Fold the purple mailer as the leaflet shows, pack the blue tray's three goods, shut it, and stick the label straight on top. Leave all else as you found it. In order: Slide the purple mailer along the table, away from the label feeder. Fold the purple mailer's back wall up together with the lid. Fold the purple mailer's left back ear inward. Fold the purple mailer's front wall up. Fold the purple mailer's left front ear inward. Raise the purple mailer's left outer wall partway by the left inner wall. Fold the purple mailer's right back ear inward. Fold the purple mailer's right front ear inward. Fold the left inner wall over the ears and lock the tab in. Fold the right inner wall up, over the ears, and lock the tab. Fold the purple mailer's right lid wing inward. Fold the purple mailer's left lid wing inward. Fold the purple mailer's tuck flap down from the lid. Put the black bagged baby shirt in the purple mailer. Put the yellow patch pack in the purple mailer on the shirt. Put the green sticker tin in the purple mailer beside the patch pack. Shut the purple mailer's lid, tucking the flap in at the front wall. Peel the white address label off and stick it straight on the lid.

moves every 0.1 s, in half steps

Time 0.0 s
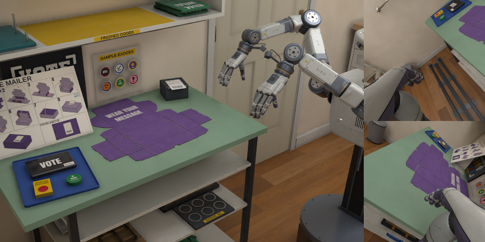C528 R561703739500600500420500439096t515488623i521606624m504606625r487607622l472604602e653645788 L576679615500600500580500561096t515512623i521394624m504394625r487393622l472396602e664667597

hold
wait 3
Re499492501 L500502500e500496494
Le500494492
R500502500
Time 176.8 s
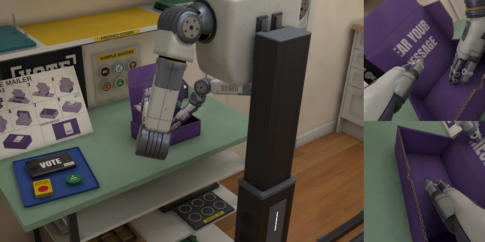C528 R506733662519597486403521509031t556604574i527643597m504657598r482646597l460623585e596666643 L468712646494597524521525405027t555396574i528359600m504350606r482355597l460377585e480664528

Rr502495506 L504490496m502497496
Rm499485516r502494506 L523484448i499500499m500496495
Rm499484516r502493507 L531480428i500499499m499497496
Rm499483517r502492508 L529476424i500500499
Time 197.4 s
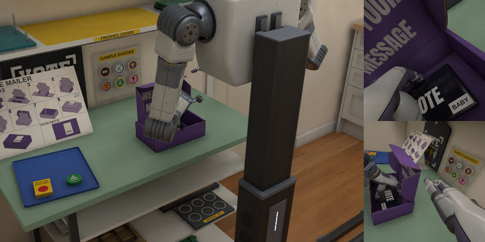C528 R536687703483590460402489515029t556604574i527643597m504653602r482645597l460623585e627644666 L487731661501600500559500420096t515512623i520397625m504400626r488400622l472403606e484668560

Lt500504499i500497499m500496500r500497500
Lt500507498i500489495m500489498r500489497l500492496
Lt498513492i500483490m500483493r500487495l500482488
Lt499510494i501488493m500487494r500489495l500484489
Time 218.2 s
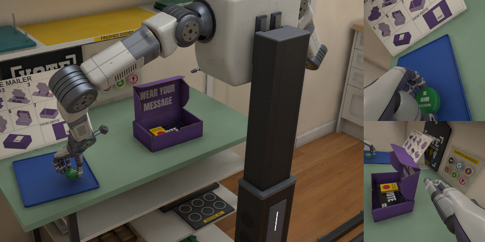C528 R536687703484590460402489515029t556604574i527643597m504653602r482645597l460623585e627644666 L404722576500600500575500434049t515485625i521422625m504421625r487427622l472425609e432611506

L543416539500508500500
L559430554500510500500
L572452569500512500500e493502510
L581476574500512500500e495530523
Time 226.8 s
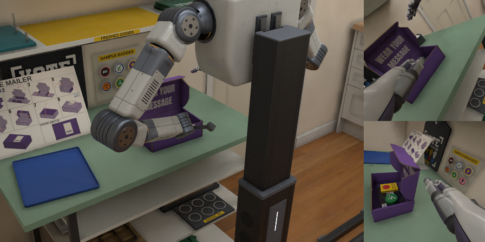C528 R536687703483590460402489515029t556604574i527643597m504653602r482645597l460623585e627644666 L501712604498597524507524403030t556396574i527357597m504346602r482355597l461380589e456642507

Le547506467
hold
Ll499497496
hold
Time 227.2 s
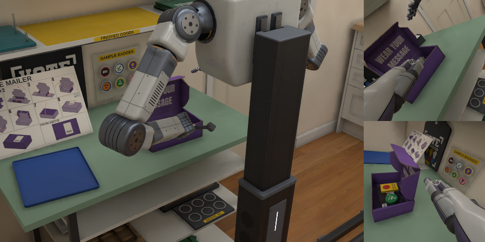C528 R536687703483590460402488515029t556604574i527643597m504653602r482645597l460623585e627645666 L501712604498597524507524403030t556396574i527357597m504346602r482355597l461381590e462643502

hold
hold
R467480486492510488500 L503530511
R432462470483518477500 L507560522l500497496
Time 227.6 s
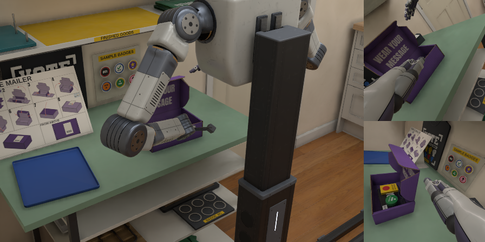C528 R532684701486589457402494519029t556604574i527643597m504653602r482645597l460623585e626644667 L502716606498597524507524403030t556396574i527357597m504346602r482355597l460381590e463644503

R406452460480520474500 L507576531
R400460455483516477500 L506576532
R399476445489510485500 L503568532l499497496
R401490436495506493500 L501556531
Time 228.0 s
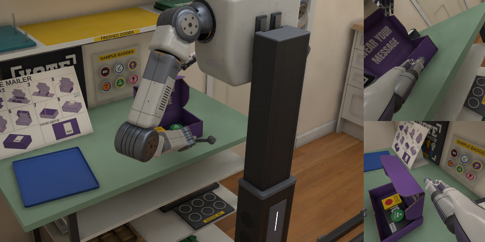C528 R515678692494586450404510528029t556604574i527643597m504653602r482645597l460623585e613646673 L503729612498597524507524403030t556396574i527357597m504346602r482355597l461380589e471653509

R404500431 L497538530
R405502429 L494524527
R408510426 L494510519
R419516426
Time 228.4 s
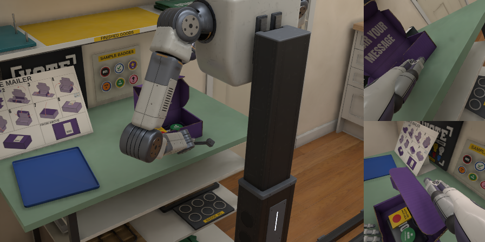C528 R493679676494586449405511529029t556604574i527643597m504653602r482645597l460623585e598651671 L502735617498597524507524403030t556396574i527357597m504346602r482355598l460380588e473656515

R453528433 L499500501r500503503
R492536444
R519544452 Lr500500499
R526544456i500499501 Lr500498497
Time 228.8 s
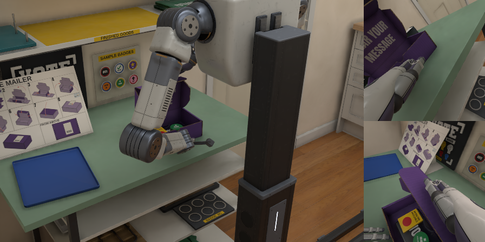C528 R492686665494586450405510529029t556604574i527644596m504653602r482645597l460623585e596656665 L502735617498597524507524403030t556396574i527357597m504346602r482357599l460380588e473656515

R528546461
R525544464499500499500i500499502
R525546464
R524546465i500499502
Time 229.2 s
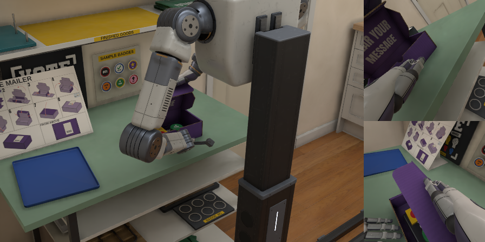C528 R497694657494586449405510529029t557604574i527643597m504653602r482645597l460623585e602658660 L502735617498597524507524403030t556396574i527357597m504346602r482355597l460380588e473656515

R524548468i500501500
R520550472
R516552479t495501501
R512550484t493502501i499500500m500500501
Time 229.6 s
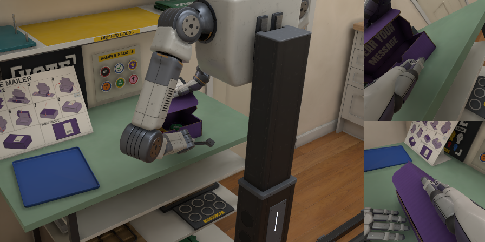C528 R500703652493586450405509529033t562601574i527645595m504654600r482646596l460623585e607660655 L502735617498597524507524403030t556396574i527357597m504346602r482355597l460380588e473656515

R509536490t491503501i499499501m500499502
R504518496r500499502l500499501
Rt499501500i500499501m500499501
Rt501500500r500498503
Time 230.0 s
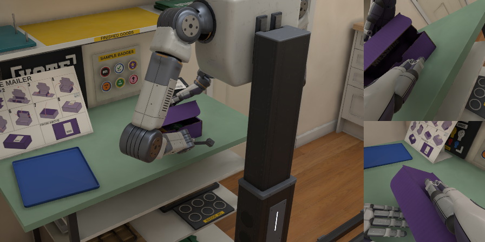C528 R501706651493586450405509529030t554604575i526644596m505655601r483647596l461624584e608660653 L502735617498597524507524403030t556396574i527357597m504346602r482355597l460380588e473656515

Rr499498502
Rm499498502r499497503l499498502 L507488487
Rt502500500 L518464460
L521438451e484466453
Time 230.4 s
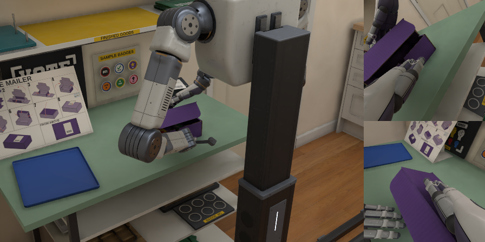C528 R501706651493586450405509529030t556604575i526644597m504653602r483645598l460622586e608660653 L503732614498597524507524403030t556396574i527357597m504346602r482355597l460380588e473655511

Rt499501500 L511418467e467464465
Rt495502500m500501499r498499500l500501500 L494416495e457474488
Rt496502500r498500499 L480428519e458484507
Rt501500500r498500499 L473458535e466496523
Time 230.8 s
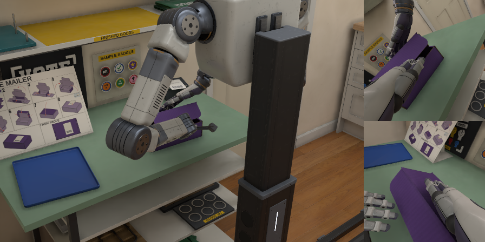C528 R501706651493586450405510529029t554605575i526644597m504653602r483644599l460623585e608660653 L503716611498597524507524403030t556396574i527357597m504346602r482355597l460380588e466649507

Rr498500499l500501499 L472490542e477508531
Rt499500500r498500498l500501498 L473514541e486514533
Rt502499500r497501497 L472520539e489514533
Rt501500500r497502495 L477516531e493510526
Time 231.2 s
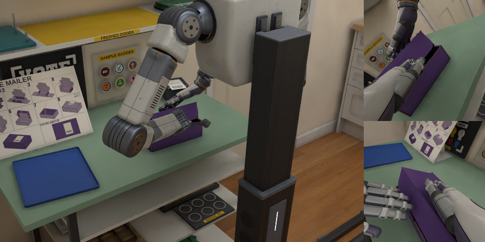C528 R501706651493586450405510529030t555604574i526644597m504654602r483645598l460622586e608660653 L497717620498597525506525403030t556396574i527357597m504346602r483356598l460380588e462651514

Rr497503494l500501499 L487510518r499500500e495506514
Rr498502495
Rt501500500r498503494
Rt501500500r498504493l500500499 Lr498500501
Rm500499501r498503493l500501499 L499502501
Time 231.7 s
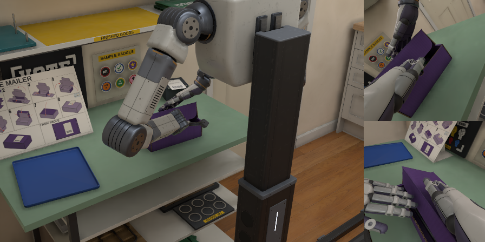C528 R501706651494586450405510529030t557604574i526644597m504654601r482647595l460624584e608660653 L496718621498597525507525403030t556396574i527357597m504346602r483355598l460380588e462652515

R499506499t498501500r499504492l500500499 L499512501r498500500
R500512497499502499500r501500499 L497524500
R500514497m500498502r502498504l500500499 L496530499499502499500
R501514496499502499500r502495509l500498501 L497526494
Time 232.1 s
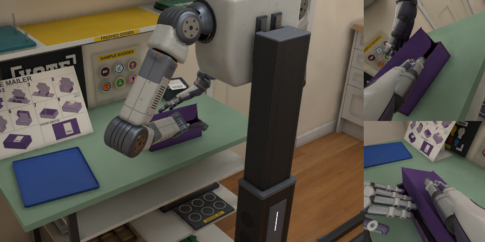C528 R501707650493586449405510530030t556604574i526644597m505654601r481649591l460624583e608660652 L496721621498597525506525403030t556396574i527357597m504346602r483358601l460380588e463652515

R504518493t501499500r501496506l500498501 L505506477
R508522488m499498503l500496503 L509482454497502500500r497497496
R512524484t500499500m499498503r500496504 L486462444496508502500
R512524484t500501500m499499501l499498502 L453454451493516502500r500496495
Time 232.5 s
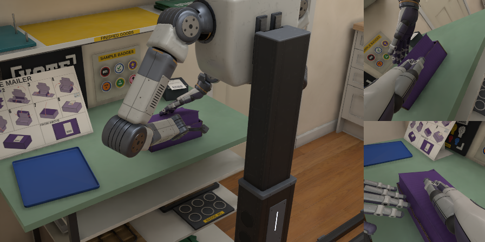C528 R502710649492586450405509531030t556603574i526644597m505653603r483646596l461622584e609661650 L497720615498597524504524403030t556396574i527357597m504347602r481358601l460380588e461648510

R511528485m500500499r499495505l499500501 L419452467490522502500r501497496
R507530490m500501498r499499500l499500501 L403452482489526500500
R507528490r498500499l500499502 L396452489487528502500r501497496
R508526491r497501497l500500501 L398452490487528502500
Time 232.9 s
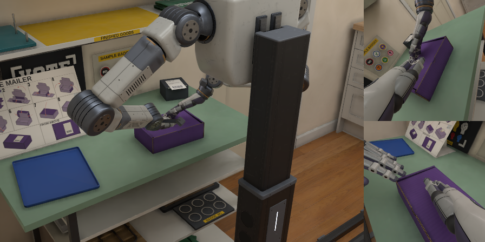C528 R503714646492586450405509531029t556604574i526644597m504653602r485643600l460621586e611661648 L481710608500598518489518402030t556396574i527357597m504347602r482358601l460379588e439629511

R508522491r496500498l500501500 L406456490487524502500
Rr495499498 L415462492489520500500e448412518
Rr495495503l500499501 L422466496492518500500e464426513
Rr494497501l500498502 L431468499492516500500e471436514
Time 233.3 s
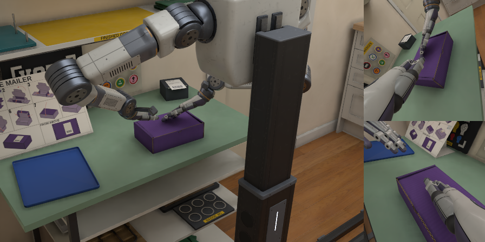C528 R504716646491587451405507531029t556604574i526644597m504653602r485647594l460625583e611661647 L463702606501600510472510404030t556396574i527357597m504347602r483357600l460379588e426610515

Rr494500498l500498503 L436470498493516502500e478444509
Rr494498500l499498503 L438470500493516502500
Rr494497502l499497504 L433468499492518500500
Rl499497503 L428466499490518502500
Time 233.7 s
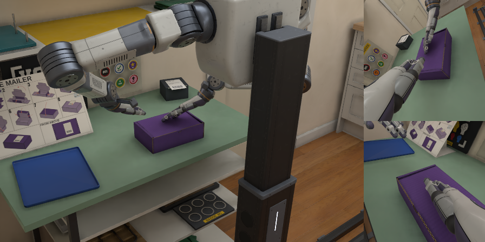C528 R504716645491587451405508531029t556604574i526644597m504653602r482647591l461625582e611661647 L448695605500600504460504408030t556396574i527357597m504347602r483357600l460379588e423600517

Rr495496505 L431468502492518500500
Rr495496505l499497504 L456478503496512499500
Rr496496506l499495505 L485490502499506499500
Rr496496506l499495506 L497500500
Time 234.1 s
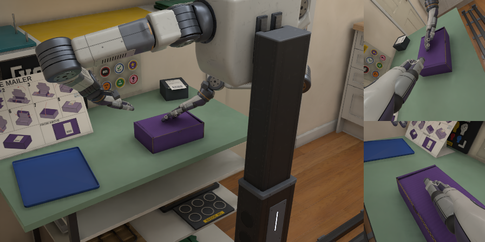C528 R504716645491587451405507531029t556604574i526644597m504653602r482647593l460625583e611661647 L438690604500600500452501412030t556396574i527357597m504347602r483357600l460379588e422597517

Rr496496506l499497504 L499502501
Rr496495506l499495505
Rl499496504
Rr496495506
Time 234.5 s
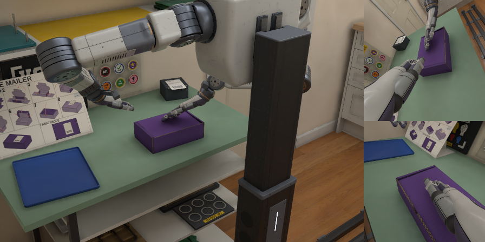C528 R504716646490587452405507531029t556604574i526644597m504653602r482647594l460624585e611661647 L438690604500600500452500412030t556396574i527357597m504347602r483357600l460379588e422597517

Rr496495506l499495505
Rr496495507 L500502503
Rr496494507
Rr496493508
Rr496494507
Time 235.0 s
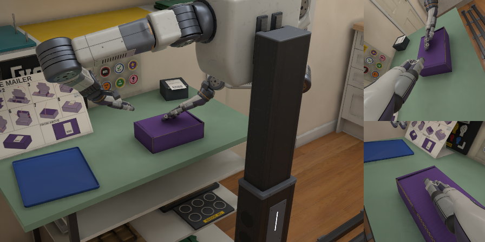C528 R504716646490587452405506531029t556604574i526644597m504653602r482646596l460622586e612661647 L439690605500600500452500412030t556396574i527357597m504347602r483357600l460379588e422597517

Rr496494507
R503508500r496493507
R499498504r497490510
R496482507r497491509l499497503
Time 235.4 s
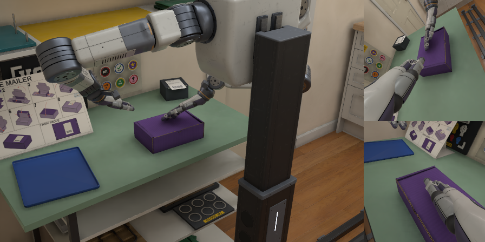C528 R504715646491587451405507531029t556604574i526644597m504653602r482644598l460621587e611661648 L439690605500600500452500412030t556396574i527357597m504347602r483357600l460379588e422597517

R499464504r497494506
R502458518500506500500r498495504l500502498e507496504
R505466548509514511500r501503496l501504497e521494495
R507476569516522518500r503506494l501504496 Le503506497
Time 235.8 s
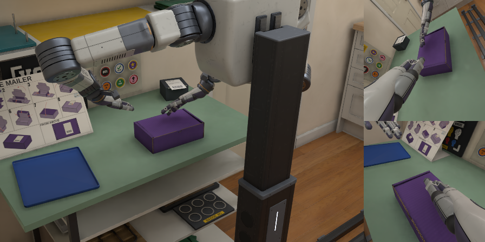C528 R503709649490587452406507533029t556604574i526644597m504653602r479638605l459620588e613660649 L438690605500600500452500412030t556396574i527357597m504347602r483357600l460379588e422597517

R508480578518524522500r503507494 L500500500
R508480578519524523500r502504496
R505482578519524523500
R505482575519524520500
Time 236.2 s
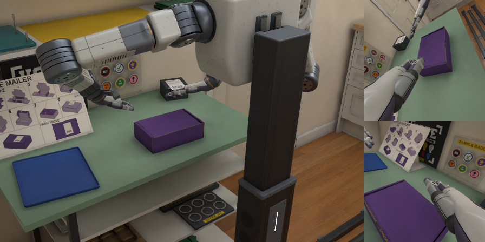C528 R504704667467589468414486550029t556604574i526644597m504653602r482643600l460623585e619659646 L438690605500600500452500412030t556396574i527357597m504347602r483357600l460379588e423598516

R505482575519524520500r500499500
R505482575519526523500r500499500
R506484573519526523500r500503496
R505484575521526522500
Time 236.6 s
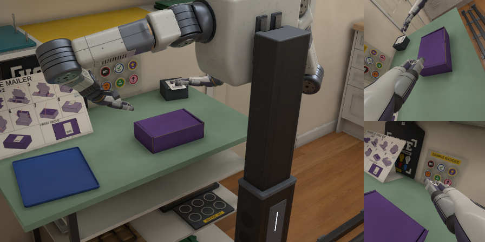C528 R504700683449585487428466560029t556604574i526644597m504653602r483640604l460623585e621660642 L438690605500600500452500412030t556396574i527357597m504347602r483357600l460379588e423598516

R505484575521524522500
R505486575521524522500
R503486576519524523500
R502486575519524523500
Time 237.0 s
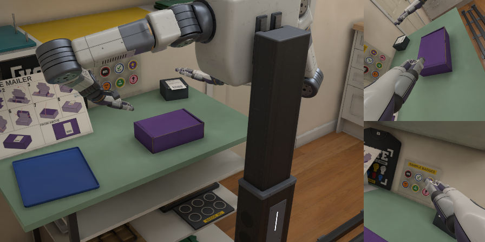C528 R505696699436576509445447565029t556604574i526644597m504653602r483642602l460623585e619662638 L438690605500600500452500412030t556396574i527357597m504347602r483357600l460379588e423598516

R502484575521526522500
R502484572519526520500
R502486572518526522500
R502486575519524523500
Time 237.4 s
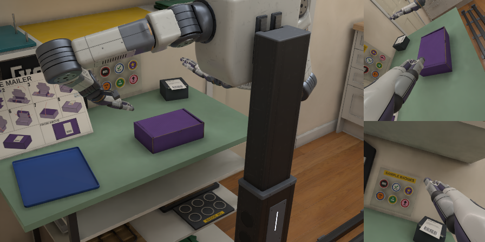C528 R505693715429563530466432565029t556604574i526644597m504653602r483642602l460623585e611665636 L438690605500600500452500412030t556396574i527357597m504347602r483357600l460379588e423598516

R500486576521524522500
R499486575519524520500
R499486575518526522500
R500490559516520518500
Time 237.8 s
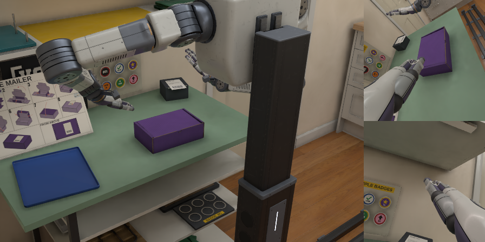C528 R505689732427546550489419558029t556604574i526644597m504653602r483642602l460623585e600666640 L438690605500600500452500412030t556396574i527357597m504347602r483357600l460379588e423598516

R500496530
R502498507503504503500
R501498499
hold
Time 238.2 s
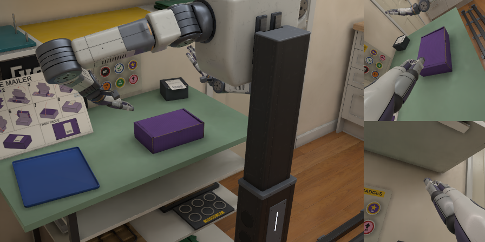C528 R505688735427541555495417555029t556604574i526644597m504653602r483642602l460623585e597666641 L438690605500600500452500412030t556396574i527357597m504347602r483357600l460379588e423598516

hold
hold
Rt503498501i500498502m500499502
Rt518481512i496490510m499479517r500495504l500498502
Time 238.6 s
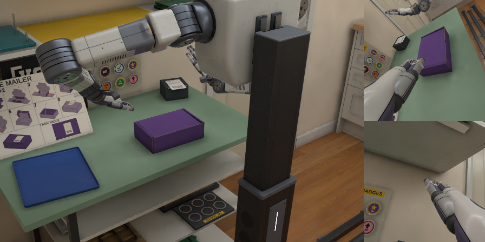C528 R505688735427541555495417555029t556604574i526643597m504653602r483642602l460623585e597666641 L438690605500600500452500412030t556396574i527357597m504347602r483357600l460379588e423598516

Rt521452530i492478519m499432523r502453519l502482513
Rt500424545i490470522m501400491r505411500l511440515
Rt457409540i493472517m503416455r507410461l517421485
Rt442428522r505448445l514439463
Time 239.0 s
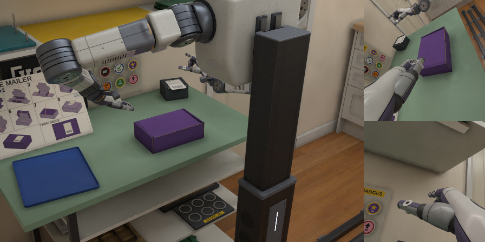C528 R505688735427541555495417555029t572548611i517619618m505565614r486571616l467583603e597666641 L438690605500600500452500412030t556396574i527357597m504347602r483357600l460379588e423598516

Rt458458505l511476461
Rt482480497m500499493l505497482
R500500500t491492497m500500498r500500497l502499494
R500506500l501500498 L500504500
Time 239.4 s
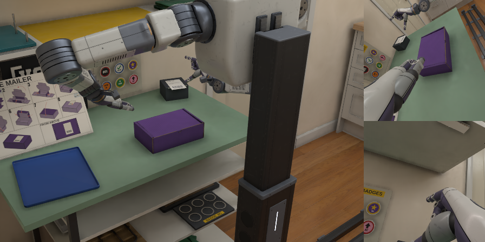C528 R505688735427541555495417555070t521489624i516606624m506544575r490540567l478539562e597666641 L438690605500600500452500412030t556396574i527357597m504347602r483357600l460379588e423598516

R500518500t495500500r500500499e503516503 L500518500e500518500
R500534500e503534503 L500536500e500536500
R500548500e501546501 L500550500e500548500
R499554501e497544503 L500552500e500548503
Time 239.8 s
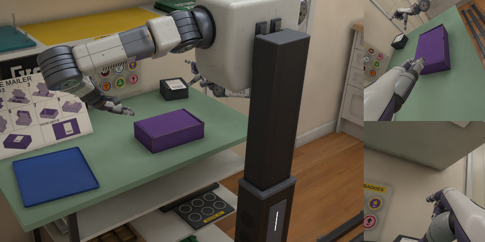C528 R505694735427541555495417555072t515488623i516606624m506544575r490540566l479539560e597672642 L438697605500600500452500412030t556396574i527357597m504347602r483357600l460379588e423604517

R499550501e497544503 L500550500e500546503
R500542500e501544499 L500542500e500542500
R501526499e504540496 L499526501e501534496
R501510499e504522496
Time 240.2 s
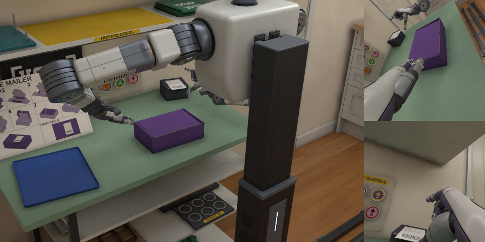C528 R505703735427541555495417555072t515488623i516606624m506544575r490540566l479539560e597680642 L438705605500600500452500412030t556396574i527357597m504347602r483357600l460379588e423613517

Re501506499
hold
hold
hold
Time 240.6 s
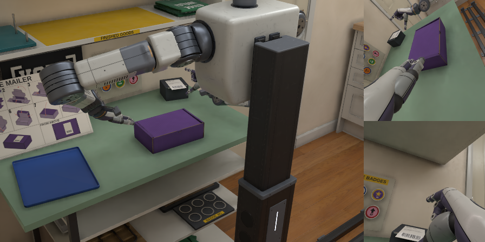C528 R505703735427541555495417555072t515488623i516606624m506544575r490540566l479539560e597681642 L438705605500600500452500412030t556396574i527357597m504347602r483357600l460379588e423613516

R494508503t500505501i499495501
R492516503t500512501i499488502
R490520505t500513501i500488501
R490520505t500511500i500487500
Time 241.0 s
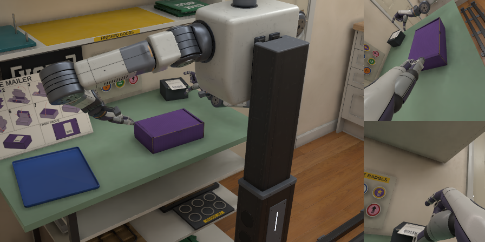C528 R504705736427541555495417555058t515497624i515595625m506544575r490540566l479539560e595681643 L438705605500600500452500412030t556396574i527357597m504347602r483357600l460379588e423613516

R490518505t500506500i500488500
R492520503i500487500
R493520505499500499500t500503498i500487500
R492518506t500510500i500488500
